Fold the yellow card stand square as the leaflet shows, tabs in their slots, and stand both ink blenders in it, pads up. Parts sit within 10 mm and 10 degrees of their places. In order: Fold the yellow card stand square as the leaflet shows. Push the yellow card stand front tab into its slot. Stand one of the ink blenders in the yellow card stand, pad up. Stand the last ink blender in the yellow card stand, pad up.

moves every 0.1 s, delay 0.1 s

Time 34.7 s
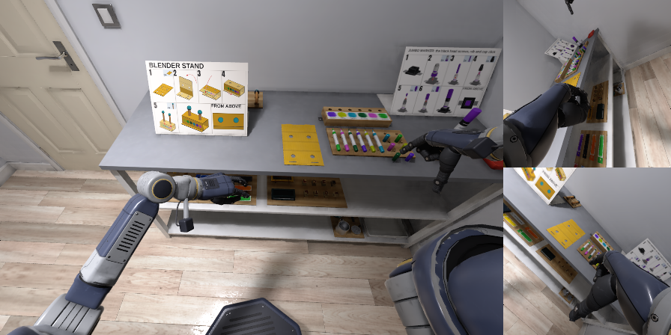C551 R601593331500600500481500598072t515488623i515605624m506543575r490540566l478539560e609602259 L484638332519597516411524462000t527424598i521398625m505460564r487387620l479462554e414620255 E489551

B551481471
B554480469
B555479469
B554479469
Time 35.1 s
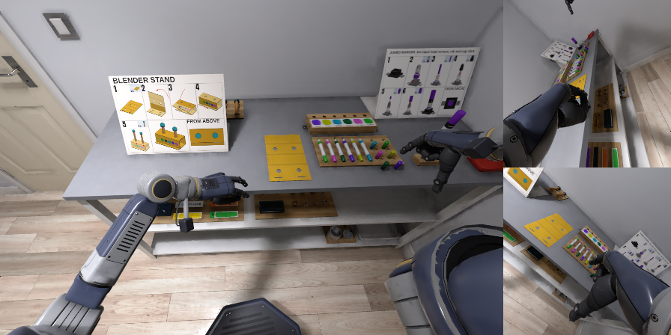C551 R601594330500600500481500598072t515488623i515605624m506543575r490540566l478539560e609602257 L484638332519597515411524462000t527424598i521398625m505460564r487387620l479462554e414620254 E489551

B551480471
B547483474
B540486477
B531489482
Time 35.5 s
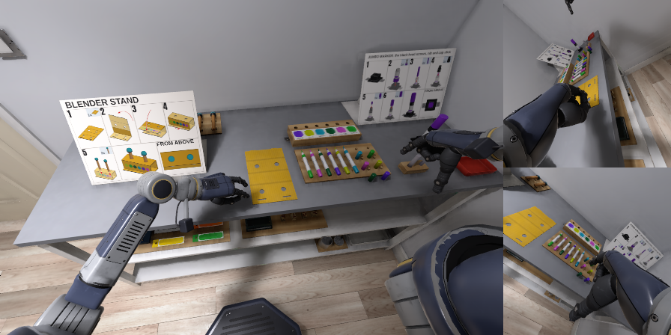C551 R601594330500600499481500598072t515488623i515605624m506543575r490540566l478539560e608602256 L484638331519597515411523462000t527424598i521398625m505460564r487387620l479462554e413620253 E489551

B522492488
B512496494
hold
hold
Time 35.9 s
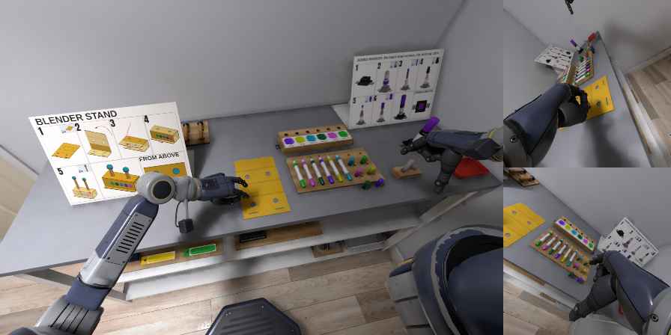C551 R601594329500600499481500598072t515488623i515605624m506543575r490540566l478539560e608602255 L483638331519597515411523462000t527424598i521398625m505460564r487387620l479462554e413620252 E489551

hold
hold
hold
hold
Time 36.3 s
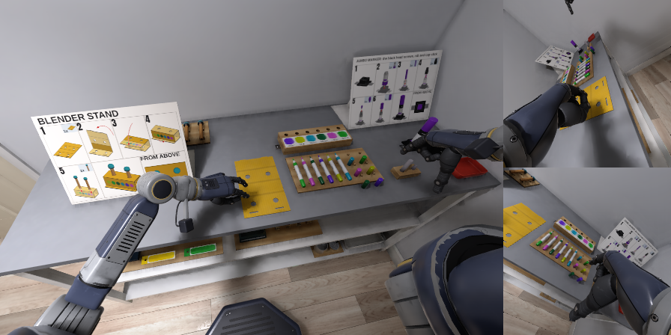C551 R601594330500600500481500598072t515488623i515605624m506543575r490540566l478539560e609602257 L484638332519597515411524462000t527424598i521398625m505460564r487387620l479462554e414620254 E489551

hold
hold
hold
hold
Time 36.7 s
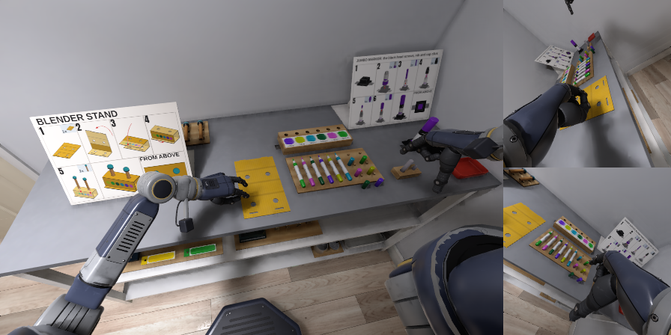C551 R601594330500600500481500598072t515488623i515605624m506543575r490540566l478539560e609602257 L484638332519597515411523462000t527424598i521398625m505460564r487387620l479462554e413620253 E489551

hold
hold
hold
hold
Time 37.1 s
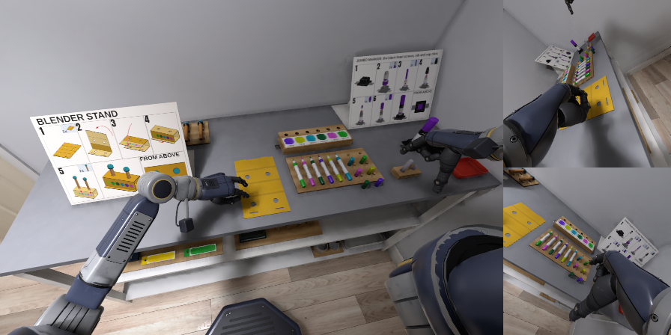C551 R601594330500600500481500598072t515488623i515605624m506543575r490540566l478539560e609602257 L484638332519597515411523462000t527424598i521398625m505460564r487387620l479462554e413620254 E489551

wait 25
R487507506500493500500t500502501i500494502 L499502499
R473516514500485500500t500510501i500484500 L499504499
R462523520500479500500t500512501i500484498 L499506500
R456528524500476500500t500514501i500488495 L499507500
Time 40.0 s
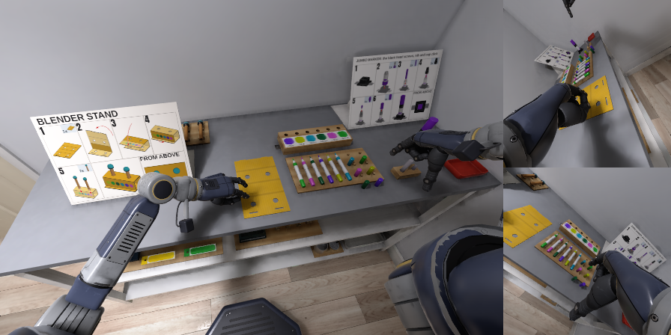C551 R596598333500600499470500596067t515490624i515599626m506543575r490540566l478539560e607604260 L483639332519597515411523462000t527424598i521398625m505460564r487387620l479462554e414620253 E489551

R453530526501474500500i500489485 L499508500
R452530526501473500500i501489485e490505521 L500508499
R452529525501473500500t500500497i501490488e492501524 L500508499
R453530525501474500500t500504494i500497496e491500528 L499508499
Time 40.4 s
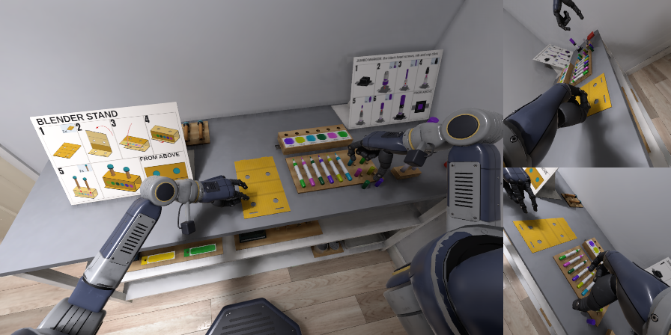C551 R575611345500600499436501577042t515504625i516579612m506543575r490540566l478539560e602607268 L484643332519597515411523462000t527424598i521398625m505460564r487387620l479462554e415621252 E489551

R452530526501474500500t500510486i500497499e489498531 L499507499
R452530526501473500500t500511484 L499507499
R453530526501473500500t500510487 L499508500
R453529526501474501500t500503499i500497500 L499508499
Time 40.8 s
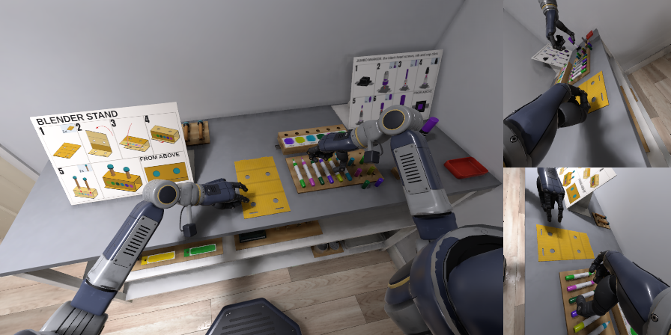C551 R554625356501600499410501544030t516514613i516575608m506543575r490540566l478539560e597606282 L484646332519597515411523462000t527424598i521398625m505460564r487387620l479462554e416622250 E489551

R453529527501474501500t500504503i501492498m500500497r500501498l501501498 L500507499
R453530526501474500500t501502498i500499500m500500499r500501500l500501500 L500508499
R456531525501475500500t501504496i501496498m500500499r500500499l500500499 L500508499
R461532522501478500500t500497496i499505501m500500501r500500501l500500501 L499507499
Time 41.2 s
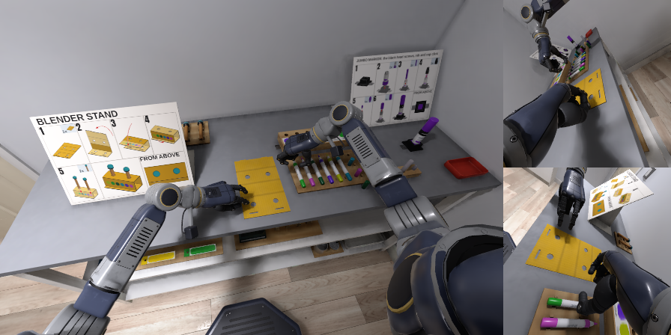C551 R534639368500600499400500505022t516519611i517569607m506543573r490541565l479539559e586601301 L484650332519597515411523462000t527424598i521398625m505460564r487387620l479462554e417623249 E489551

R474530514501486500500t500500499m500500501 L499506498
R488525505501494501500r500500501 L500504498
R498514501501498501500
hold
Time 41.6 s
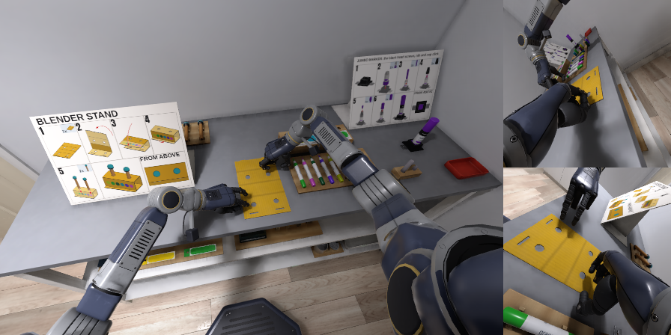C551 R522652374500600499402500482024t516519607i516573607m506543574r490540566l479539560e573597311 L484653332519597515411524462000t527424598i521398625m505460564r487387620l479462554e419623248 E489551

hold
hold
hold
hold
R500498498 L500500499
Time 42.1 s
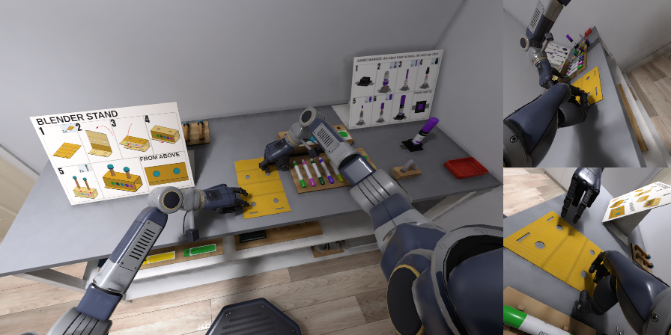C551 R522654375500600500402500481024t516520607i516574607m506543574r490540566l479539560e572597312 L484653332519597515411524462000t527424598i521398625m505460564r487387620l479462554e418623248 E489551

hold
R500499498
L500499499
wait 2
R500503498 L503504498501501500500
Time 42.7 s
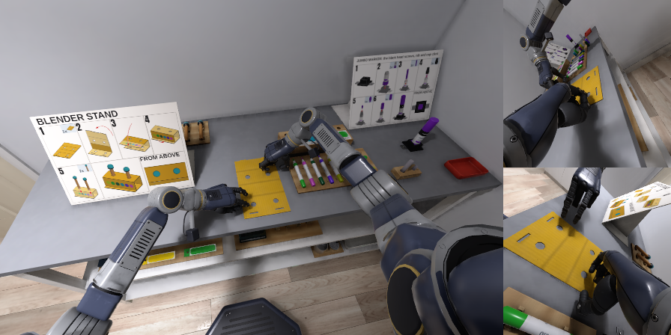C551 R522653375500600500402500481024t516520607i516574607m506543574r490540566l479539560e572597312 L484653332519597515411524462000t527424598i521398625m505460564r487387620l479462554e418623248 E489551

R500507498 L505508498
R500508498 L504511498
R500508498 L501512498
R499507498 L498512498
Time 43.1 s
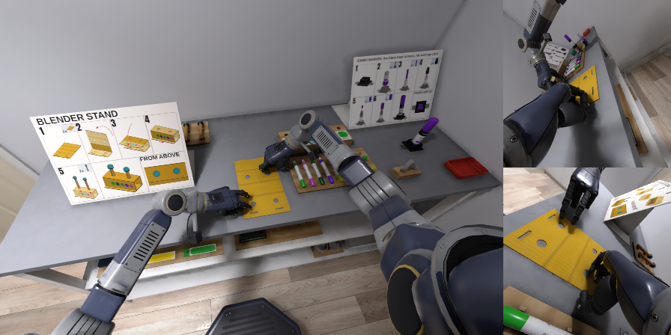C551 R522656374500600500402500482024t516520607i516574607m506543574r490540566l479539560e572598311 L485657332519597516410524463000t527424598i521398625m505460564r487387620l479462554e419624247 E489551

R499505499 L496511499
R500503499 L496512499i500503501
R500503500 L497512499499500502500i500507502
L498510500i500511504
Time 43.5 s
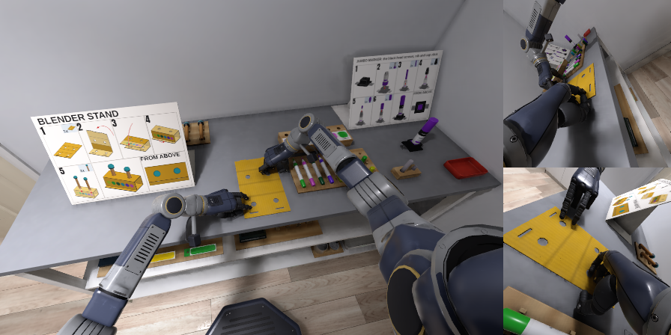C551 R522659375500600500402500481024t516520607i516574607m506543574r490540566l479539560e571599312 L484660332521596517411526463000t527424598i521390623m505460564r487387620l479462554e421625246 E489551

L499509500
hold
hold
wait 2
R501500500
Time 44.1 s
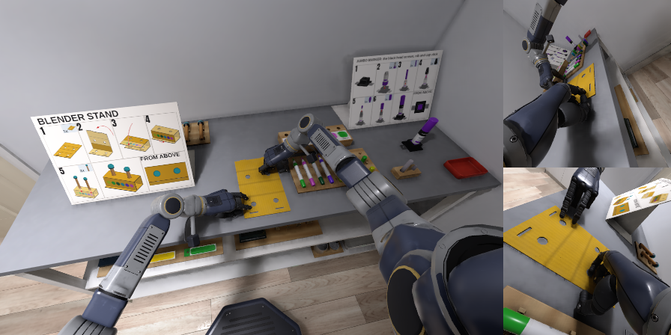C551 R522659375500600500402500481024t516520607i516574607m506543574r490540566l479539560e570599312 L484660332523596517411528464000t527424598i521390623m505460564r487387620l479462554e421625245 E489551

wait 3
Rt501509499i501492500
Rt501513499i501488500
Ri501488500
Rt500502500i500498500
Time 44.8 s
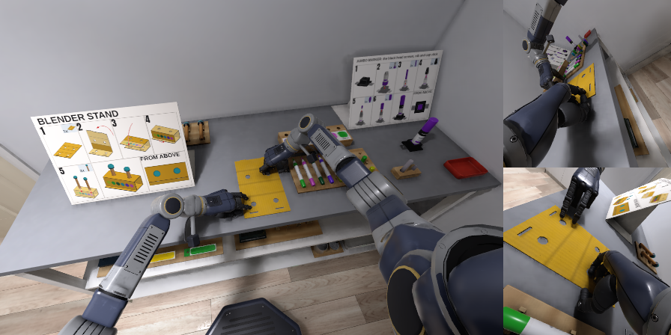C551 R522659375500600500402500481015t517526607i517568608m506543574r490540566l479539560e570598312 L484660332523596517411528464000t527424598i521390623m505460564r487387620l479462554e421625245 E489551

Rt500498499i501497498
Rt500501497i501495496m500500497r500500497l500500497
Rt500503497i502493496l501500497
Ri501495497m500500497r500500497
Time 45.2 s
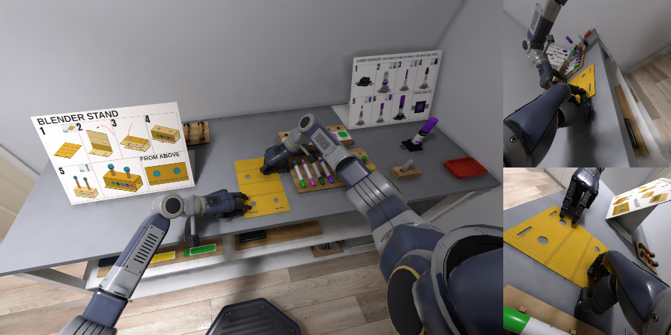C551 R522659375500600500402500482015t517525607i517566608m506543574r490540566l479539559e570598312 L484660332523596517411528464000t527424598i521390623m505460564r487387620l479462554e421625245 E489551

R501500499i501495498m500500497r500500497l501501497
R500501499i501494497m500500497r500500497
Rm500500497
Rm500500497r500500497l500500498
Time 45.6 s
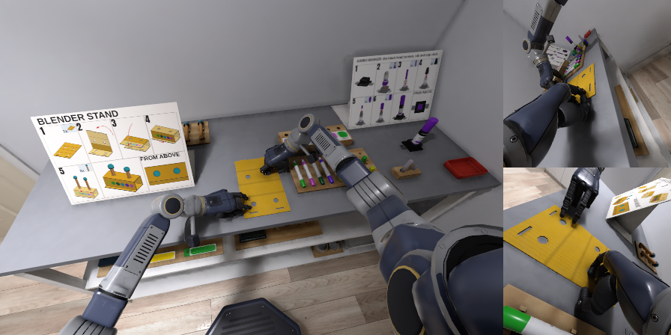C551 R522659375500600500402500482015t517525606i517567608m506543569r490540561l479540555e570599312 L484660332523596517411528464000t527424598i521390623m505460564r487387620l479462554e421625245 E489551

Rm500500497l500500498
hold
Rm500500497r500501498l500501498
hold
hold
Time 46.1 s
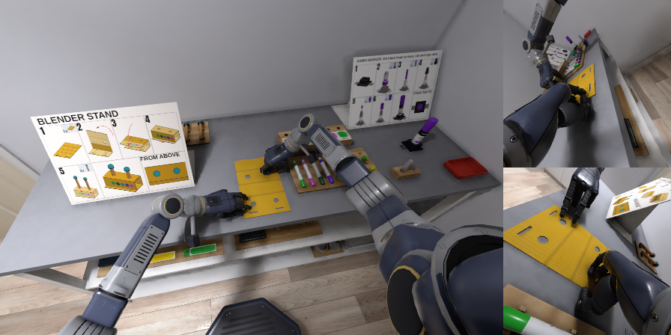C551 R522659375500600500402500482015t517525606i517567608m506544565r490540558l479540553e570598312 L484660332523596517411528464000t527424598i521390623m505460564r487387620l479462554e421625245 E489551

R500496499504500500500m500501499r499501499l500501499 L499508499
R500492498509500501500 L499507499
R501488497514500503500
R501485495518500504500m500501499r500502499
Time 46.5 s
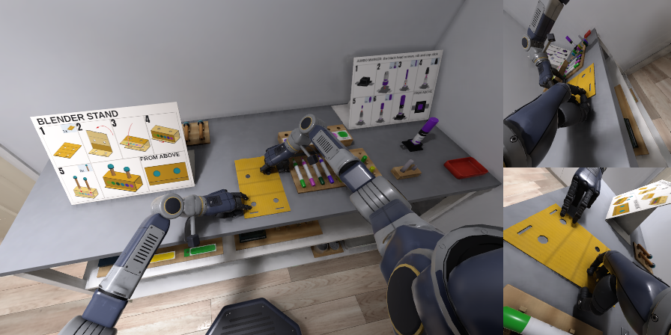C551 R522658375499600507402501482015t517525606i517567608m506544563r490542557l478542551e574601309 L484660332523596517411527464000t527424598i521390623m505460564r487387620l479462554e421625245 E489551

R501483493521500504500 L499507499
R501482491523499504500
R501482489525499505500t499502499i501495498 Li500512504
R501483488525500505500e502526453
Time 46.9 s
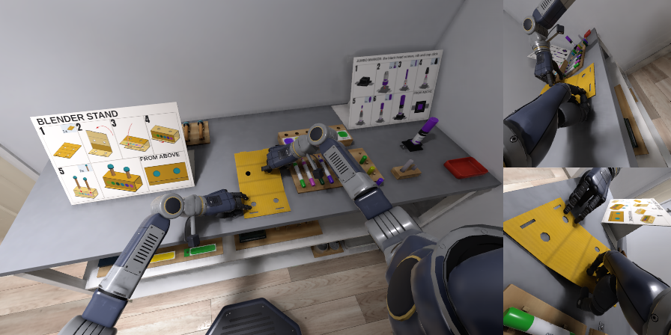C551 R522651374494593537402501482016t518526606i517567608m506545562r490543556l478542551e581611294 L484660332522596517411527463000t527424598i521391623m505460564r487387620l479462554e421625245 E489551

R502484486525500505500t499503498i501494497e495525451
R502485484526499505500
R503488483526499504500t501506498i501494499
R503490483525500504500t501505499
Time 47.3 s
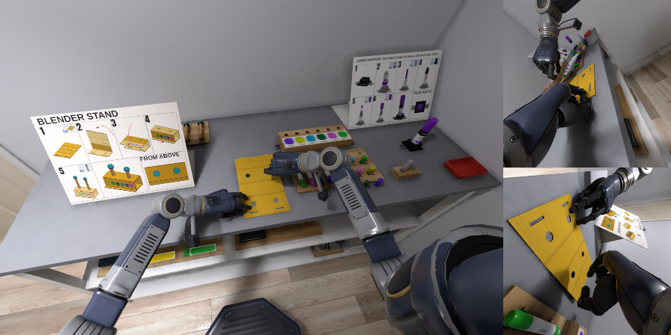C551 R523643369487570570402500481011t517528605i518561605m506545562r490543556l478542551e578623271 L484660332522596517411527463000t527424598i521391623m505460564r487387620l479462554e421625246 E489551

R502493487519500503500t501503502i500500503m500498512r500497510l501497509
Rt500501502i499503503
R500501499501500500500t500500501i500500501m500499509r500498508l501498507
Rt500501500i500501500l500500502
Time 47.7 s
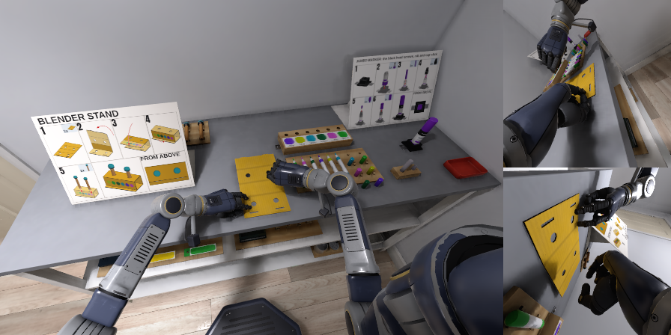C551 R524638365484548586402500481004t518532606i519560607m506543571r490540563l479539557e562630255 L484660332522596517411527463000t527424598i521390623m505460564r487387620l479462554e421625246 E489551

Rt500501500m500501501r500500501
L500500499500500500500
Rm500500501
hold
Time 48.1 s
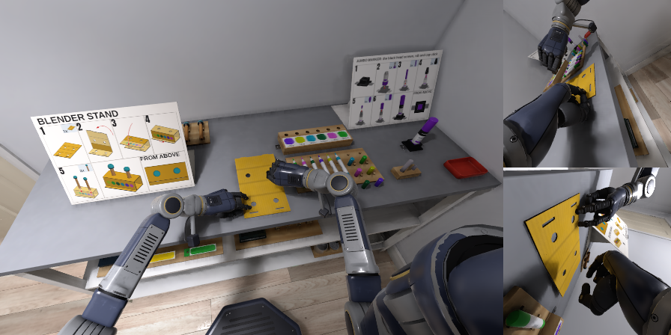C551 R524639365484548586402500482004t518533606i519561607m506544574r490540566l479539559e562630254 L484659332524596517411528464000t527424598i521393624m505460564r487387620l479462554e421625245 E489551

Li500509502
L499502499
Li500509502
L498506499499500504500i500509503
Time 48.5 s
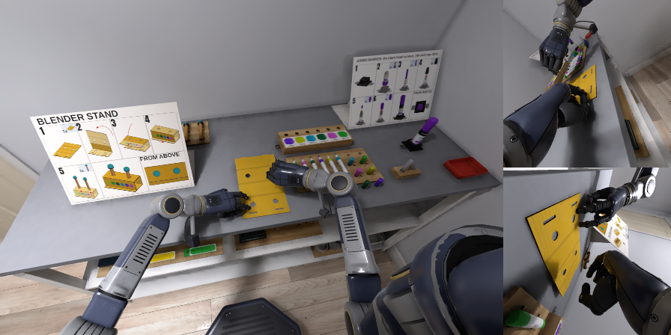C551 R524639364484548586402500482004t518533606i519561607m506543574r490540566l479539559e562630254 L484659332524596517411528463000t527424598i521396625m505460564r487387620l479462554e421625245 E489551

L496511499498499506500i500510503
L496512499498499506500
R500500500
hold
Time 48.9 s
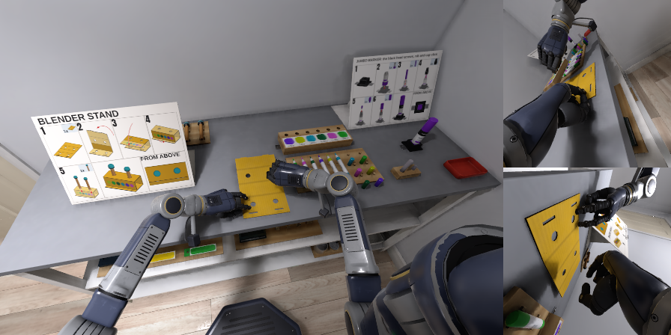C551 R524639365484548586402500482004t518533606i519561607m506543574r490540566l479539559e562630255 L484660332521596517411526463000t527424598i522391623m505460564r487387620l479462554e421625246 E489551

hold
Rt500498500i499502500
Rt499490500i498510500
Rt499487500i498512500
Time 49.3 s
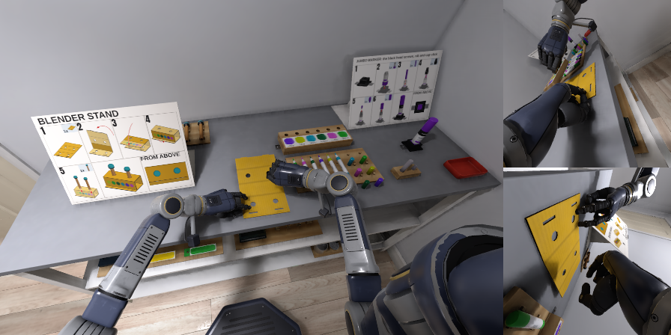C551 R524639365484548586402500482004t518533606i518561607m506543574r490540566l479539559e562630255 L484660332522596517411527463000t527424598i522391623m505460564r487387620l479462554e421625246 E489551

Rt499491500
Rt499495500
Rt500498500
hold
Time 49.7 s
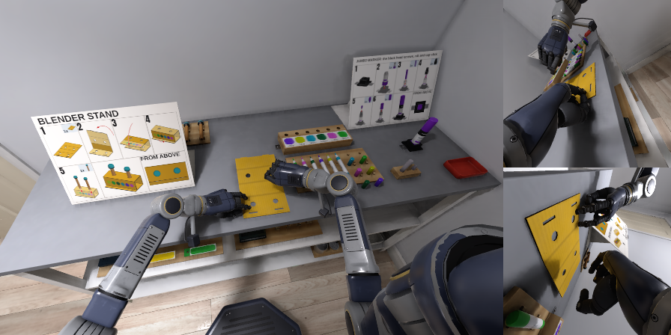C551 R524639365484548586402500482022t516521606i517573607m506543574r490540566l479539559e562630255 L484660332522596517411527463000t527424598i522391623m505460564r487387620l479462554e421625246 E489551

R500501502495500499500
R499503505488500498500
R499505508481500497500
R499505510476501496500
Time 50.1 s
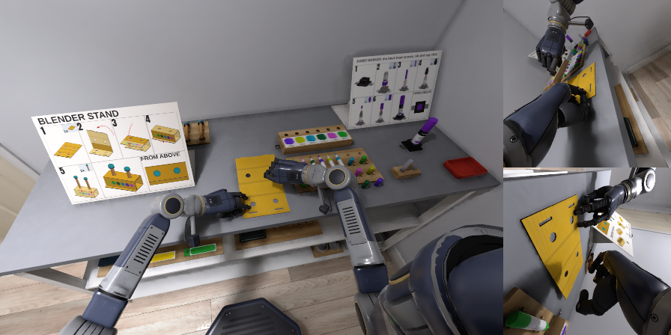C551 R524640366485559579402500482023t517520606i517573607m506543574r490540566l479539559e568628259 L484660333522596517411527463000t527424598i522391623m505460564r487387620l479462554e421625246 E489551

R499505512473501496500
R498506513473501496500
R498507512473501496500
R499507512474501496500
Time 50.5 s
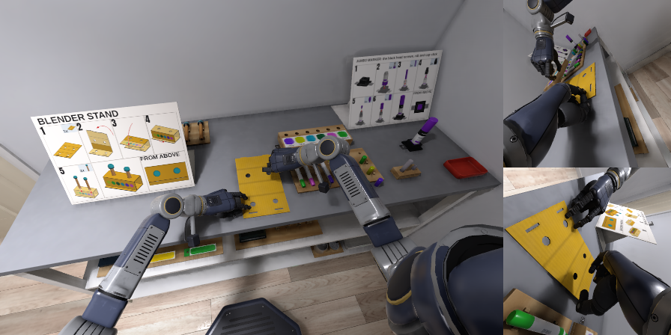C551 R523644370491587549401500483023t517520606i517573607m506543574r490540566l479539559e582618282 L484660332522596517411527463000t527424598i522391623m505460564r487387620l479462554e421625246 E489551

R499509512475501496500
R498511511477501496500
R498512508484501497500
R499514505492500499500
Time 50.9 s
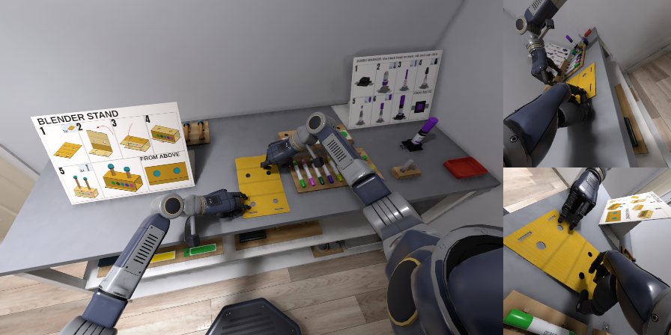C551 R523649374498599515401500484023t517520606i517573607m506543574r490540566l479539559e579605303 L484660332522596517411527463000t527424598i522391623m505460564r487387620l479462554e421625245 E489551

R501511502
hold
hold
hold
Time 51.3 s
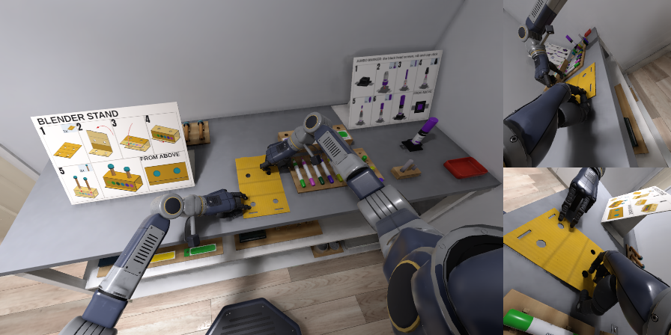C551 R523652374498599511401500484023t517520606i517573607m506543574r490540566l479539559e576603306 L484660332522596517411527463000t527424598i522391623m505460564r487387620l479462554e421625245 E489551

hold
hold
R500505500
R500510500
R500509501e500499501
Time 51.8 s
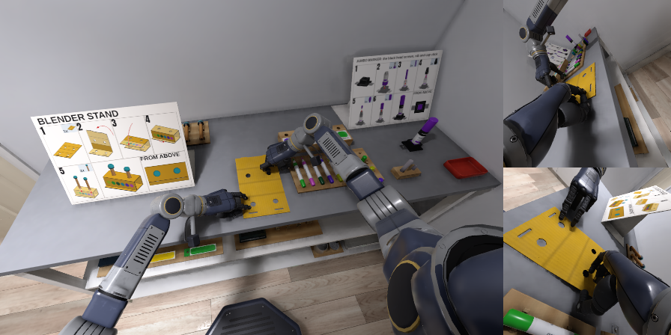C551 R523654374498599511401500484023t517520606i517573607m506543574r490540566l479539559e576603306 L484660332522596517411527463000t527424598i522391623m505460564r487387620l479462554e421625245 E489551

R500506501
R501506501500501500500
R500505500
R500503500
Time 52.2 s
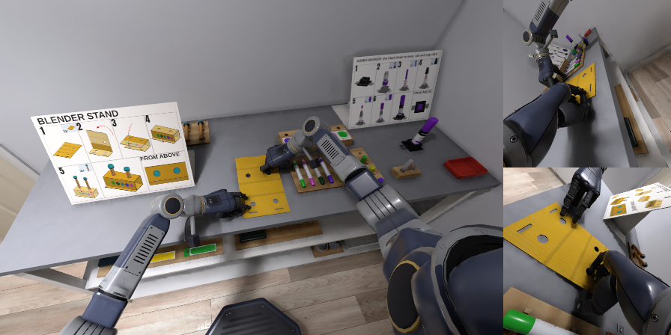C551 R523657375498599511401500485023t517520606i517573607m506543574r490540566l479539559e576603306 L484660332522596517411527463000t527424598i522391623m505460564r487387620l479462554e421625245 E489551

hold
hold
Rt500504500i500496500
Rt501512500i502488500
hold
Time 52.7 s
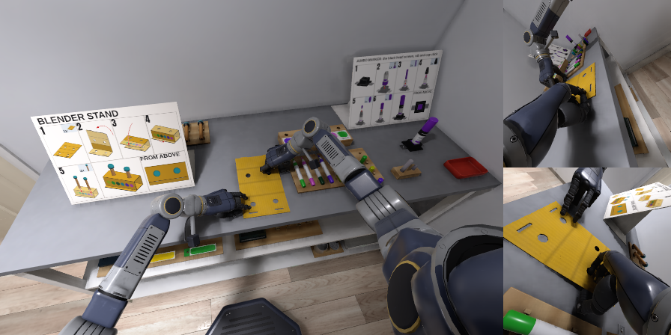C551 R523657375498599511401500485020t517522606i517571607m506543574r490540566l479539559e576603306 L484660332522596517411527463000t527424598i522391623m505460564r487387620l479462554e421625245 E489551

Rt501509500i501495500
Rt500499499i500498498
Rt500502497i500495496m500500497r500500498l500500498
Rt501505496i501491495r500500497
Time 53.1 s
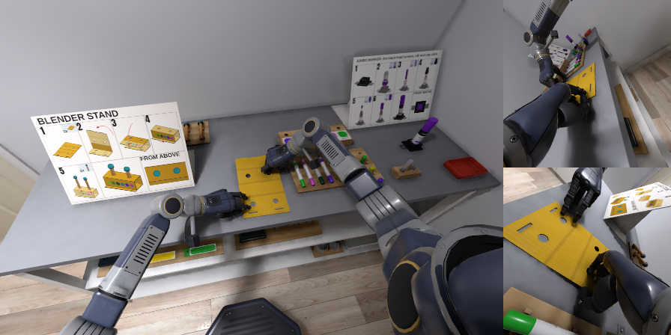C551 R523657375498599511401500485014t517526607i518567608m506543574r490540566l479539559e576603306 L484660332522596517411527463000t527424598i522391623m505460564r487387620l479462554e421625245 E489551

Rm500500497l501500497
Rt501509497i502489496m500500497r500500497
Rm500500497r500500497l501501497
Rm500500497
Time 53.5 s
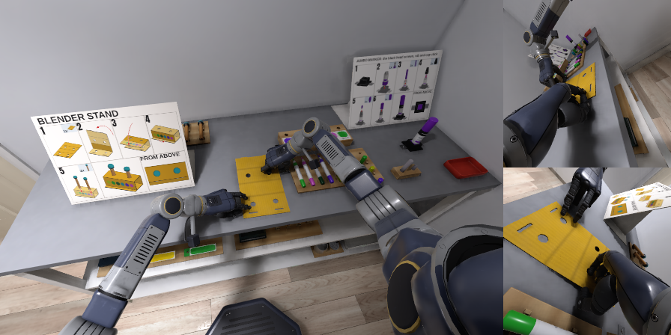C551 R523657375498599511401500485015t517526607i517567608m506544570r490540562l479539556e576603306 L484660332522596517411527463000t527424598i522391623m505460564r487387620l479462554e421625245 E489551

Rt501506497i501492497m500500497r500500497l500500498
Rt500504498i500494498m500500497l500500498
Rm500500497r500501497l500500498
Rt501505498i501493498m500500497l500501498
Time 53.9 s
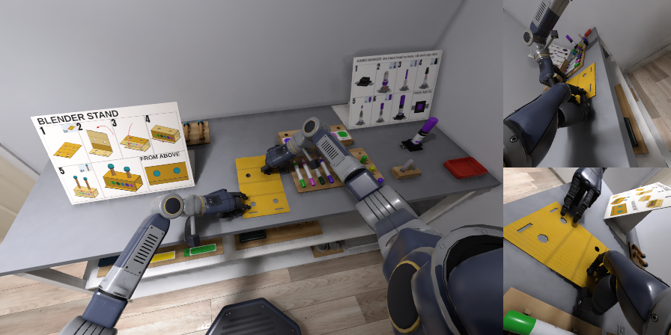C551 R523657375498599511401500485015t517526607i517567608m506544566r490540559l479540553e576603306 L484660332522596517411527463000t527424598i522391623m505460564r487387620l479462554e421625246 E489551

Rt501506497i501492497
Rt501507497m500501498r500501498l500501499
R500499500502500500500t501508496i502490495l500501499
R500496499505500501500t501509496i502489495r499501499
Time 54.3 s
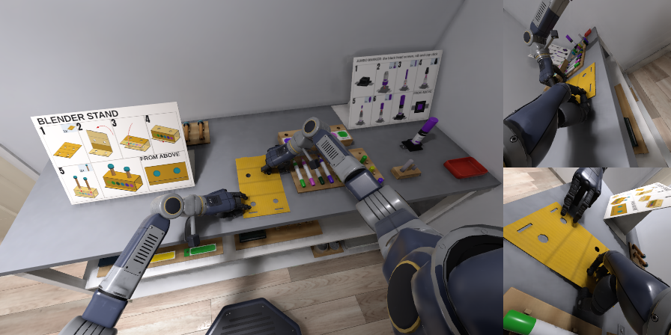C551 R523657375498599511401500485015t517526607i517567608m506544564r490541557l479541552e576603306 L484660332522596517411527463000t527424598i522391623m505460564r487387620l479462554e421625245 E489551

R501493498509500501500m500501499r499501499
R501489496514500502500t501508497i502491496r499502499
R501487494518500503500t501505498i501494498
R501486492521500503500t500504498r500501500
